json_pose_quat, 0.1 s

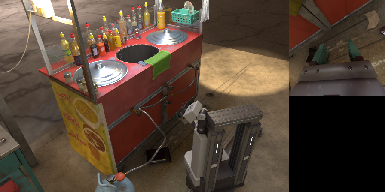R 630 71 157, 64 32 -70, 32 -94 -13, 58. Base. Camera -1039 706 1680, 81 -14 -58, -21 -97 -7
{"arm": {"position": [0.630, 0.071, 0.157], "rotation": [0.123, -0.915, -0.124, -0.365], "gripper": 0.058}, "base": [0.000, 0.000, 0.000]}

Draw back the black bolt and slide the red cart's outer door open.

{"arm": {"position": [0.642, 0.077, 0.179], "rotation": [0.147, -0.877, -0.147, -0.433]}}
